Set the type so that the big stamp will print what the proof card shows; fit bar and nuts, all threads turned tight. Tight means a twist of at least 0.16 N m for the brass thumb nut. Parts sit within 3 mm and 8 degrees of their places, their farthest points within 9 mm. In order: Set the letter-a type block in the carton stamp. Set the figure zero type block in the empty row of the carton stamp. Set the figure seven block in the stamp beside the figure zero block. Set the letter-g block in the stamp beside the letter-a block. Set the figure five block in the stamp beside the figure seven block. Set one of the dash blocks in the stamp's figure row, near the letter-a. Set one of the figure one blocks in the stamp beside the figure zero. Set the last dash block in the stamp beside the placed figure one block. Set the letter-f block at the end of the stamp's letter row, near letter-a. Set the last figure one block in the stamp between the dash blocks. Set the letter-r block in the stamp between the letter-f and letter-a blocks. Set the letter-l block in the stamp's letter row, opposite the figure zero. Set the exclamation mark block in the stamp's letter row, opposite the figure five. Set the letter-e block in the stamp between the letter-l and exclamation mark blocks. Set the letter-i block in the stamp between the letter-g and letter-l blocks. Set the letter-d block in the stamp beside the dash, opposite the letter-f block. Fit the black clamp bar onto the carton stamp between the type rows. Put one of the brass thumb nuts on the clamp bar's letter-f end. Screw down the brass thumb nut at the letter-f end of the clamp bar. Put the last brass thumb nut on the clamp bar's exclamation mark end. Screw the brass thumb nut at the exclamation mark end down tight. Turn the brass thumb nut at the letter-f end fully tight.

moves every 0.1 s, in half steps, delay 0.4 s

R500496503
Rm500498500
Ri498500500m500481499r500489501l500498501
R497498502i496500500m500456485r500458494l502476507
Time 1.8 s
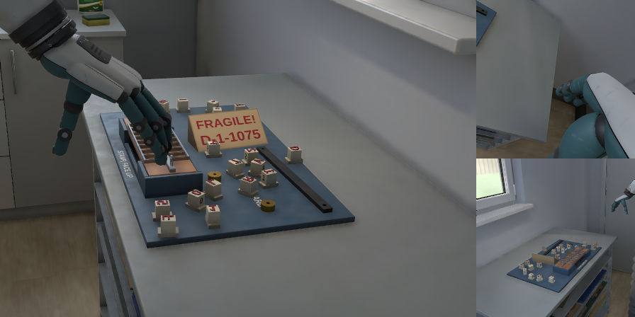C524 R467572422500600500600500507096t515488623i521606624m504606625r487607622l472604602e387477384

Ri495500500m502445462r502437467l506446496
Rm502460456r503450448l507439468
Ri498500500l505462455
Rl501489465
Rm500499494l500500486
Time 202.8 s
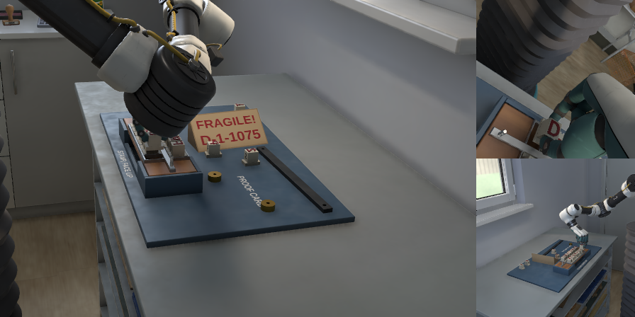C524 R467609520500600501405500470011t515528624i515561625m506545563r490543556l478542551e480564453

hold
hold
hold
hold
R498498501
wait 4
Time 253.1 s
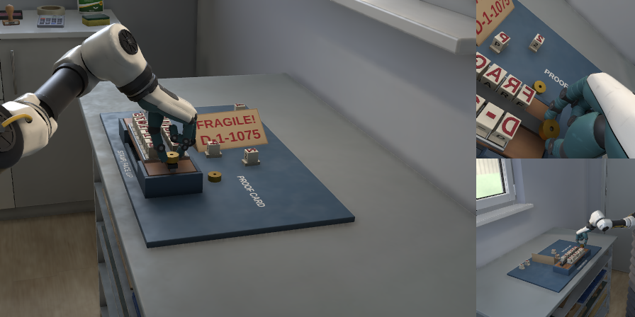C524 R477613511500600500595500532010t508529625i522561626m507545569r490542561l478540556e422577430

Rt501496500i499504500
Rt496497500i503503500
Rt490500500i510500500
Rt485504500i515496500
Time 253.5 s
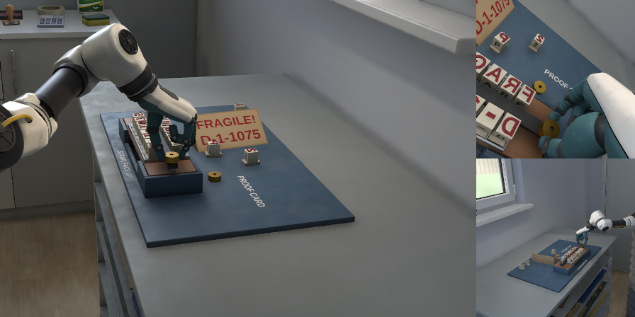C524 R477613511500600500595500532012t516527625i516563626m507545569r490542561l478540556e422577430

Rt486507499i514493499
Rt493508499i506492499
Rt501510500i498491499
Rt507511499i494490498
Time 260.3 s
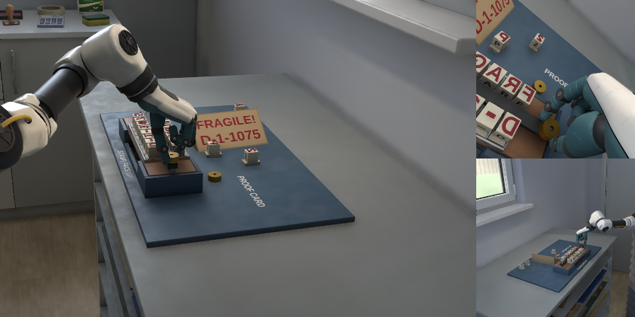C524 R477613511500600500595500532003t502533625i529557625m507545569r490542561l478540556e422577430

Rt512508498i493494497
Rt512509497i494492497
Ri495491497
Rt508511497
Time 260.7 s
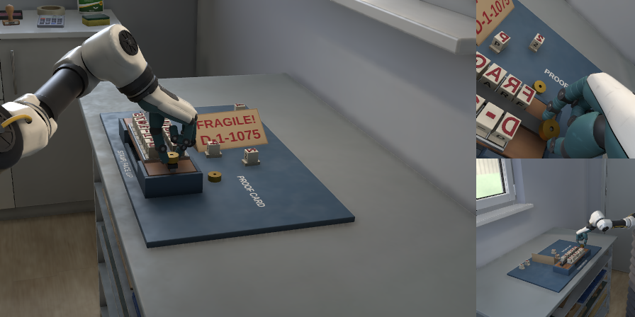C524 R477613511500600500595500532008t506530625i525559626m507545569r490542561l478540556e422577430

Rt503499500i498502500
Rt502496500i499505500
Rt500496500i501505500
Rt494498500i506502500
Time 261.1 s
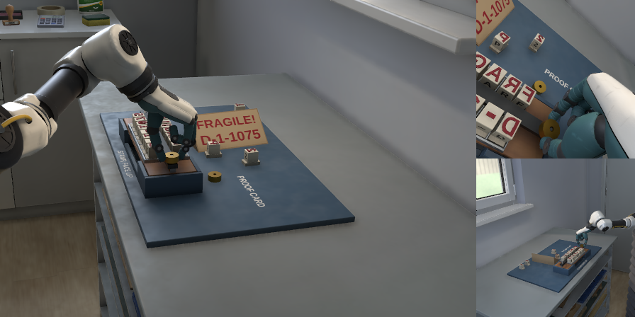C524 R477613511500600500595500532012t515527625i516562626m507545569r490542561l478540556e422577430

Rt487502500i512498500
Rt484506500i515494500
Rt489508499i511493499
Rt497509500i503492499
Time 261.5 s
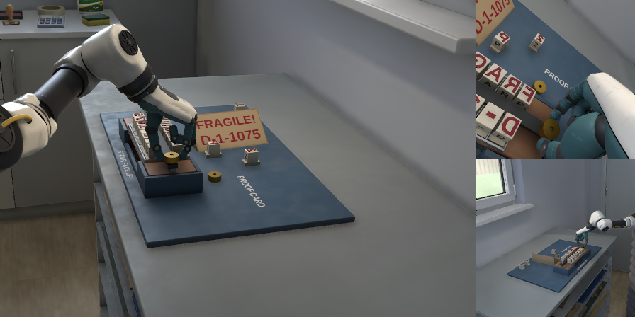C524 R477613511500600500595500532018t517524625i516567626m507545569r490542561l478540556e422577430

Rt504510499i496490498
Rt508510499i494489498
Rt509507499i495493498
Ri495494498
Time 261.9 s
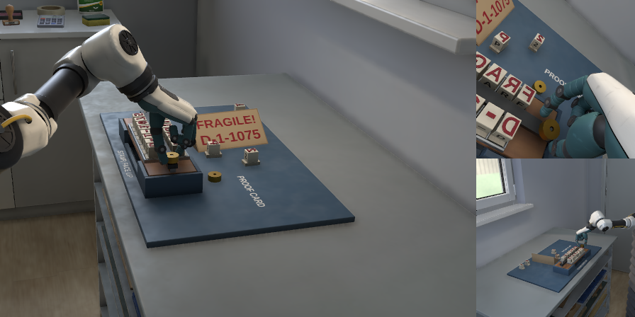C524 R477613511500600500595500532009t501530625i532561625m507545569r490542561l478540556e422577430

Rt509506499i494494497
Rt510506499i494494497
Rt511507498i493494497
Rt512508498i493494497
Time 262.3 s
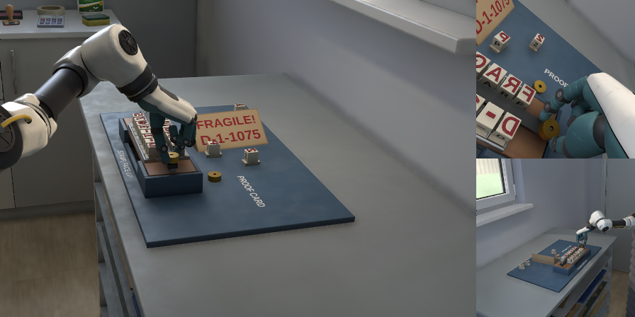C524 R477613511500600500595500532004t503532625i529557626m507545569r490542561l478540556e422577430

Rt512509498i494493497
Rt511510497i495492497
Rt509511497
Rt505500500i498501500
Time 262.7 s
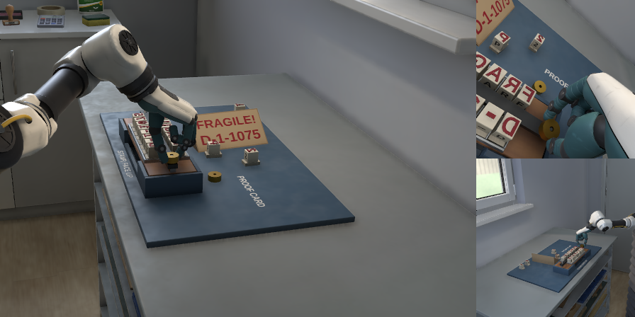C524 R477613511500600500595500532009t507529625i523560626m507545569r490542561l478540556e422577430

Rt503497500i499504500
Rt501496500i499505500
Rt496497500i503503500
Rt489500500i509500500
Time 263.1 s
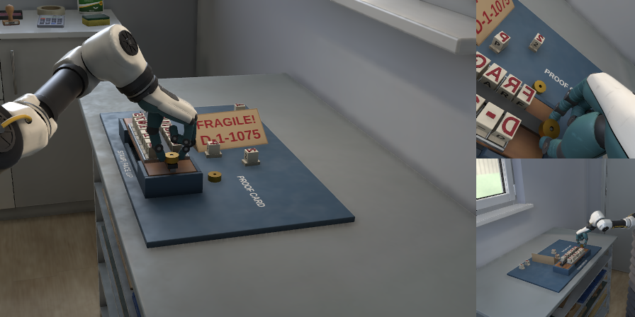C524 R477613511500600500595500532012t516527625i516563625m507545569r490542561l478540556e422577430

Rt484505500i514495500
Rt486508500i514493500
Rt494508499i507492499
Rt502509499i499491498
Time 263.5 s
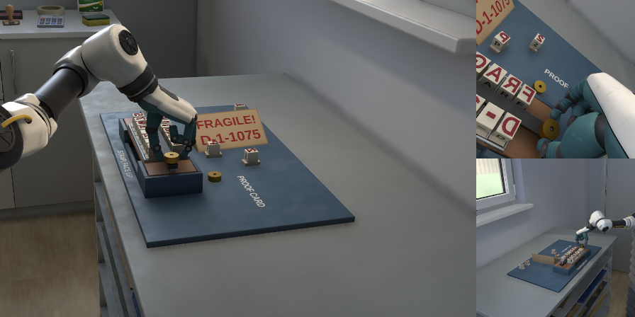C524 R477613511500600500595500532018t515523625i517567626m507545569r490542561l478540556e422577430

Rt507510499i494490498
Rt509507500i494492498
hold
Rt509506499i495494498
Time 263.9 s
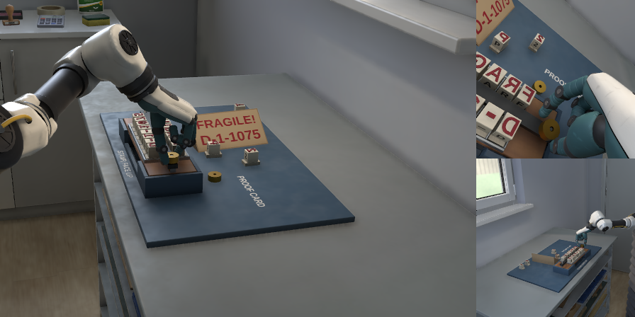C524 R477613511500600500595500532005t501532625i531558625m507545569r490542561l478540556e422577430

Rt510506498i494494497
Rt511506498
Rt512507498i494494497
Rt512509498i494493497
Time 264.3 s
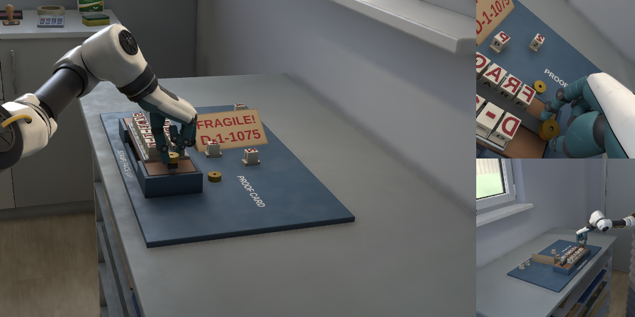C524 R477613511500600500595500532005t503532625i528557625m507545569r490542561l478540556e422577430

Rt511510498i493492497
Rt510511497
Rt506500500i497501500
Rt504498499i499503500
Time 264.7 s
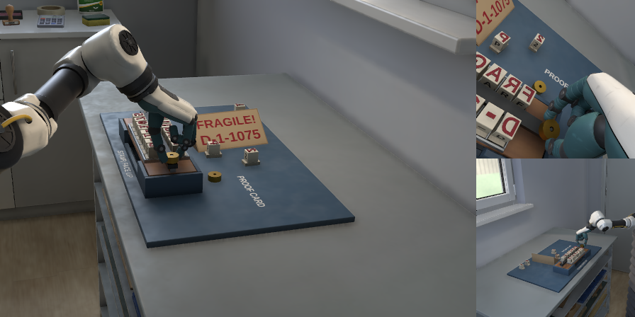C524 R477613511500600500595500532010t509528625i521561626m507545569r490542561l478540556e422577430

Rt502496500i499505500
Rt499497500i501503500
Rt492499500i507501500
Rt486503500i513497500
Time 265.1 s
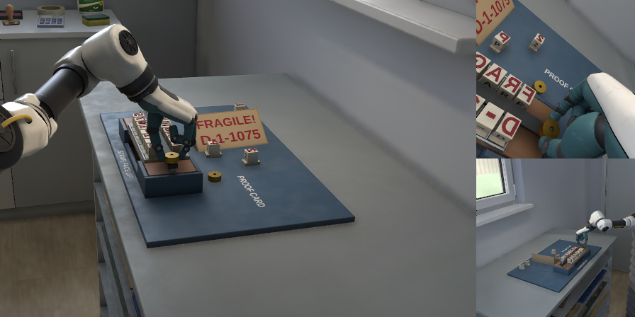C524 R477613511500600500595500532013t517526625i516563626m507545569r490542561l478540556e422577430

Rt484507500i514494500
Rt490508500i509493500
Rt498509500i501492499
Rt506510499i496490498
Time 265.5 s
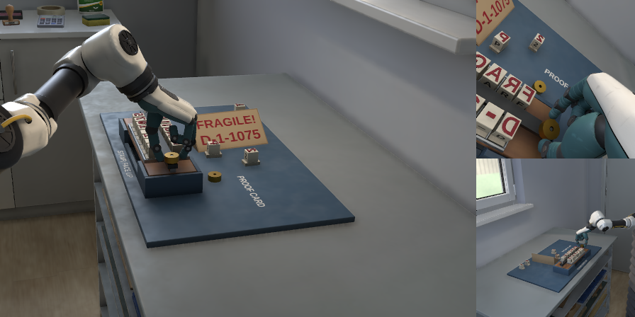C524 R477613511500600500595500532017t510524625i523566626m507545569r490542561l478540556e422577430

Rt508510499i494489497
Rt509507499i495493498
Rt509506499
Rt510506499i495494497
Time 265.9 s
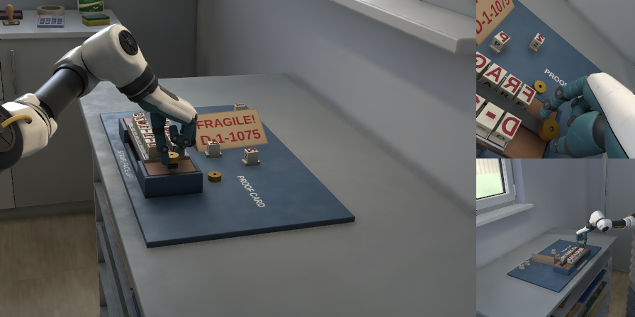C524 R477613511500600500595500532004t501533625i530557625m507545569r490542561l478540556e422577430

Rt511506498i494494497
Rt511507498i493494497
Rt512508498i493494497
Rt512509498i494492497
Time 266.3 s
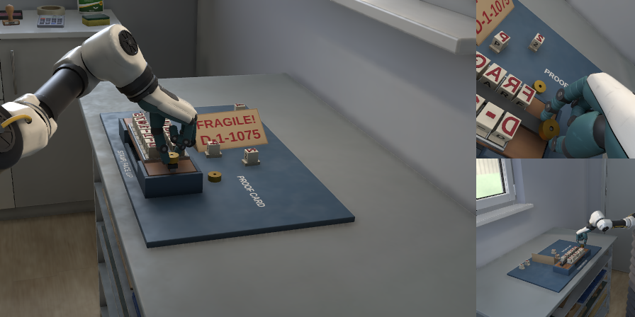C524 R477613511500600500595500532005t503532625i528557626m507545569r490542561l478540556e422577430

Ri495491497
Rt508511497
Rt504500500i498501500
Rt502497499i499504500
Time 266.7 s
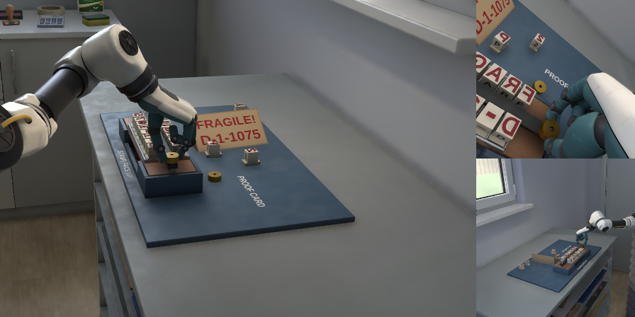C524 R477613511500600500595500532011t510528625i520562626m507545569r490542561l478540556e422577430

Rt501496500i500505500
Rt495497500i504503500
Rt488501500i511499500
Rt484506500i515495500
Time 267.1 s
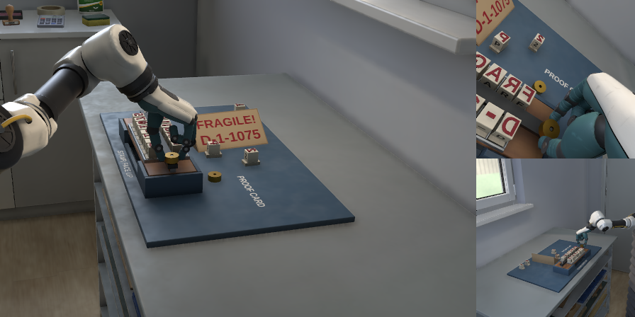C524 R477613511500600500595500532014t517526625i515564626m507545569r490542561l478540556e422577430

Rt487508499i513493499
Rt495508499i505492499
Rt503509499i497491498
Rt508510500i493489498
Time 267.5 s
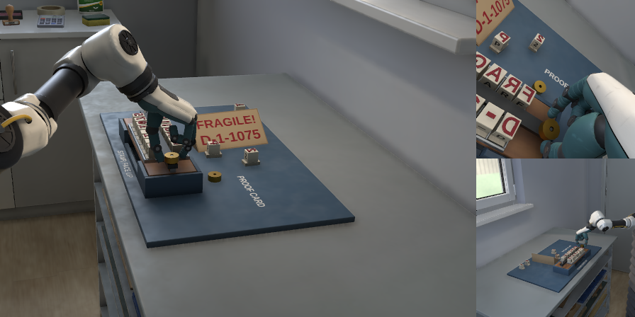C524 R477613511500600500595500532017t509524625i523566626m507545569r490542561l478540556e422577430

Rt509507500i494493498
Rt509507500
Rt509506499
Rt511506498i495494497
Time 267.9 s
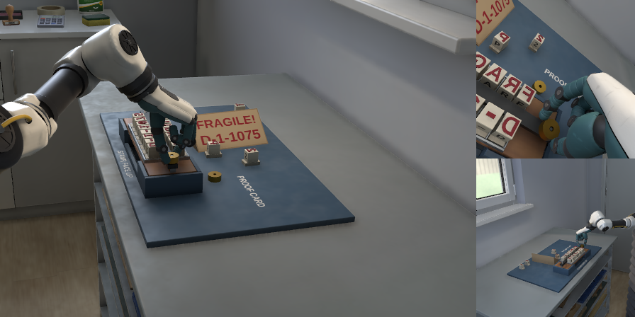C524 R477613511500600500595500532004t502533625i529557625m507545569r490542561l478540556e422577430

Rt512506498i494494497
Rt512507498i493494497
Rt512509498i493493497
Rt511510497i494492497
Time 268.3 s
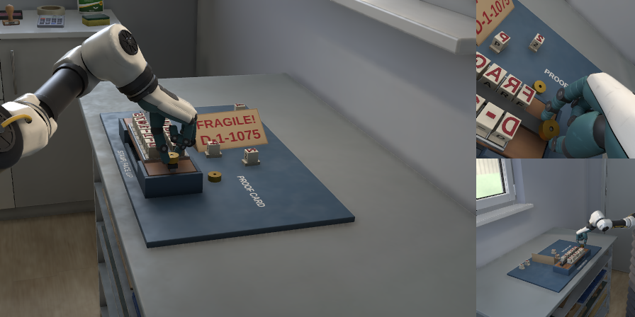C524 R477613511500600500595500532005t503532625i527558625m507545569r490542561l478540556e422577430

Rt510511497
Rt505500500i497501500
Rt503498500i499503500
Rt501496500i499505500
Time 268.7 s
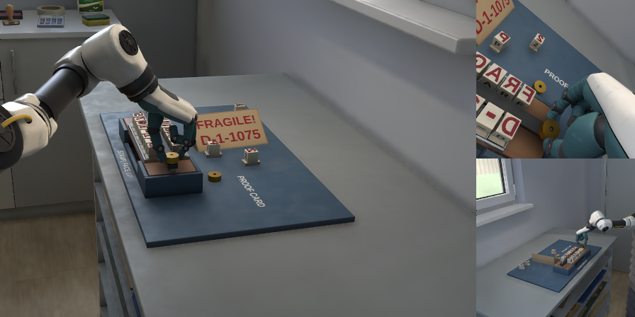C524 R477613511500600500595500532011t511528625i519562626m507545569r490542561l478540556e422577430

Rt498497500i502503500
Rt491499500i508501500
Rt485504500i514496500
Rt484507500i514493500
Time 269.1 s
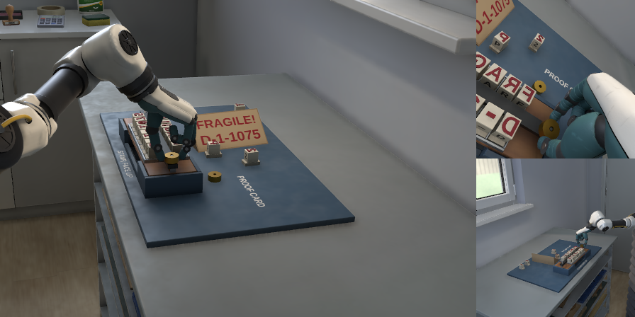C524 R477613511500600500595500532015t517526625i515565626m507545569r490542561l478540556e422577430

Rt491508500i508492500
Rt500509499i500492499
Rt507511499i495490498
Rt509510499i494490497
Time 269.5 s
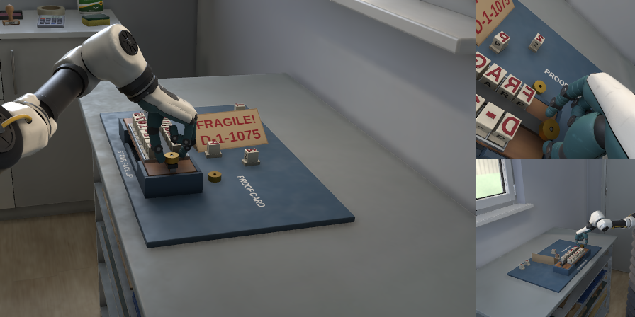C524 R477613511500600500595500532015t506525625i526565626m507545569r490542561l478540556e422577430

Rt509506500i495493498
Rt509506499i495494497
Rt510506499i494494497
Rt511506498i494494497
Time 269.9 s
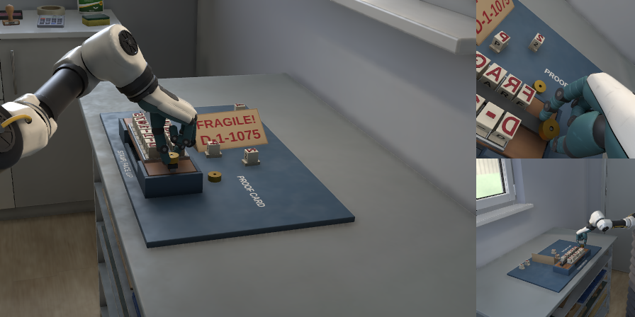C524 R477613511500600500595500531003t502533625i529557625m507545569r490542561l478540556e422577430

Rt512507498i493494497
Rt512508498i493493497
Rt512509497i494492497
Ri496491497
Rt508511497
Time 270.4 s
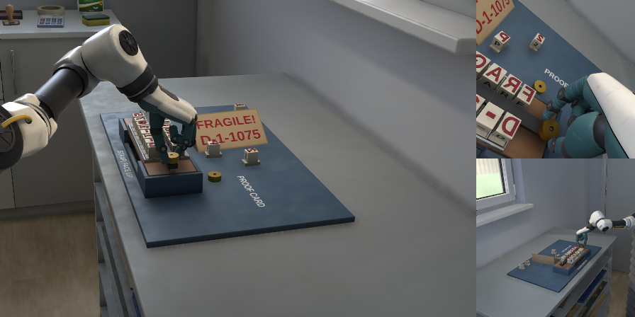C524 R477613511500600500595500532007t505530625i525559626m507545569r490542561l478540556e422577430

Rt503499500i498502500
R497498502t502496500i499505500
Rt500496500i500505500
Rt494498500i506502500
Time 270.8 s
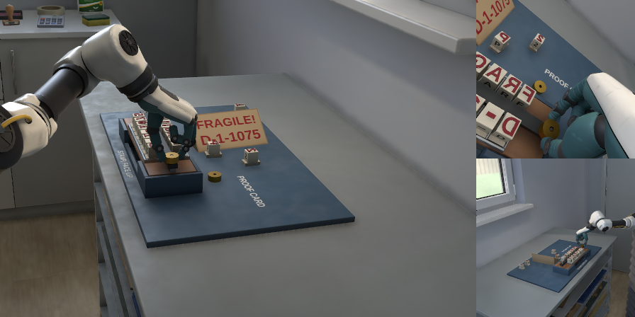C524 R477613511500600500595500532012t515527625i516562626m507545569r490542561l478540556e422577430

Rt487502500i512498500
Rt484506500i515494500
Rt489508500i511493500
Rt497509499i503492499
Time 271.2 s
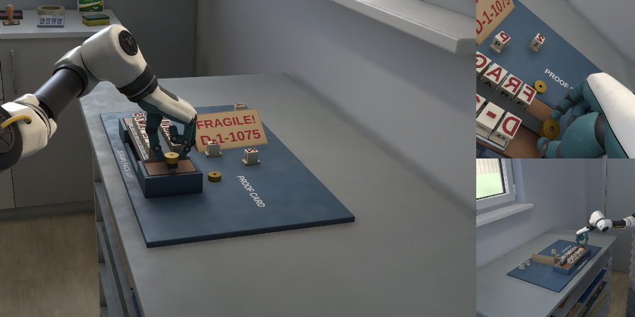C524 R477613511500600500595500532017t517524625i515566626m507545569r490542561l478540556e421577430

Rt504510499i496490498
Rt508510499i494489497
Rt509507500i495493498
hold
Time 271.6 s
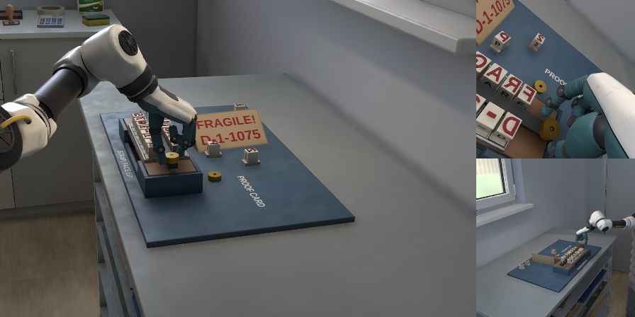C524 R477613511500600500595500532011t501528625i531562626m507545569r490542561l478540556e421577430

Ri495494498
Rt508507499
Rt509506499i495494498
Rt510506498i495494497
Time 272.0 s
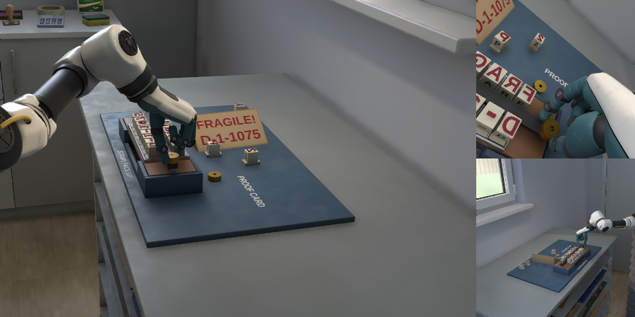C524 R477613511500600500595500532004t503532625i529557625m507545569r490542561l478540556e421577430

hold
Rt509508499i496493497
hold
Rt501500500i499502500
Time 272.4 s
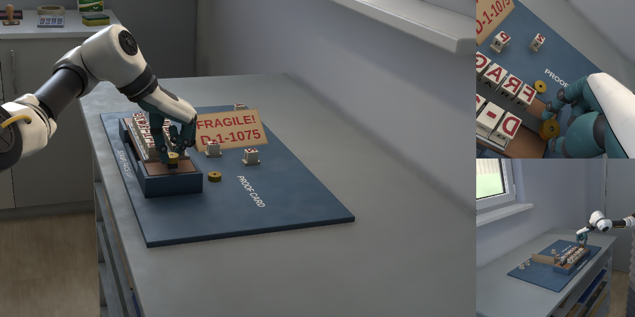C524 R477613511500600500595500532006t504531625i526559626m507545569r490542561l478540556e421577430

Rt499497500i501504500
Rt499496500i502504500
Rt498498500i504502500
Rt495501500i505499500
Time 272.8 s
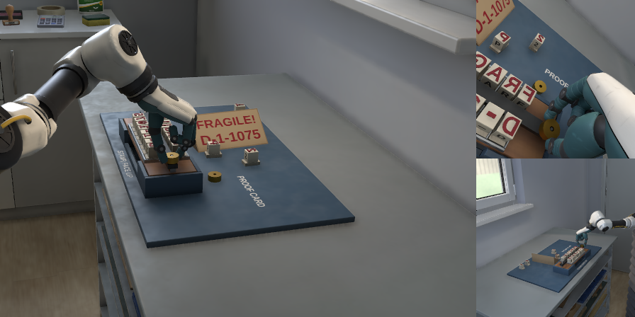C524 R477613511500600500595500532009t507529625i523561626m507545569r490542561l478540556e421577430

Rt494504500i506496500
Rt494505500i505495500
Rt499506499i502495499
Rt504508499i497493498
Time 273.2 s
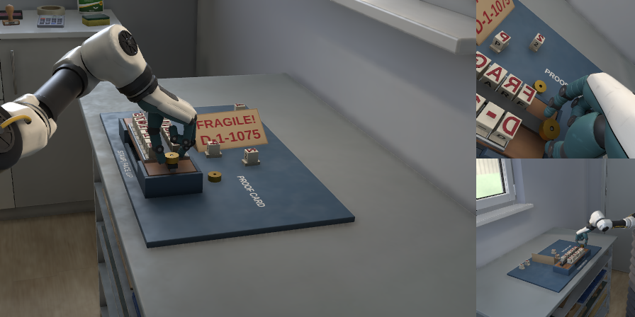C524 R477613511500600500595500532014t505526625i527565626m507545569r490542561l478540556e421577430

Rt508510499i494490498
Rt510507500i494492498
R500498503
Ri496494498
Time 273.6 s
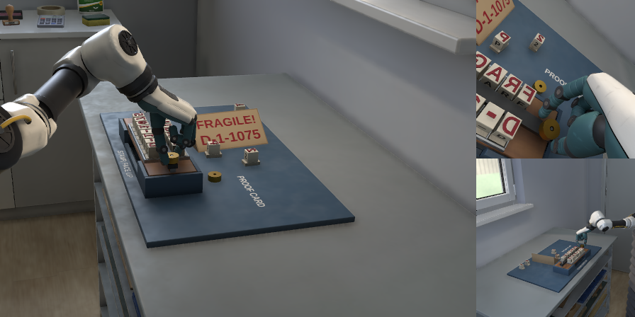C524 R477613511500600500595500532004t501533624i531558625m507545569r490542561l478540556e421577430

hold
Rt507507499
Ri496494498
Rt507507499
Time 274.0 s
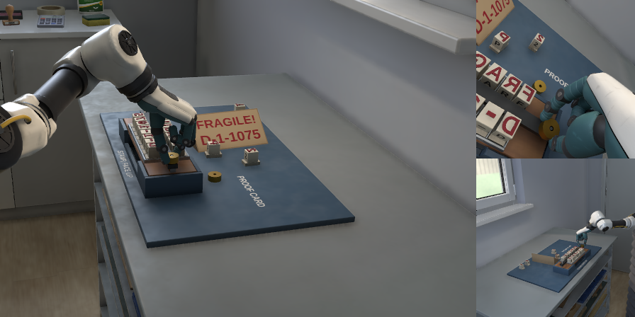C524 R477613511500600500595500532004t503532625i528557625m507545569r490542561l478540556e422577430

hold
Rt507507499
Rt505510498i497492497
Rt503506499i500496498
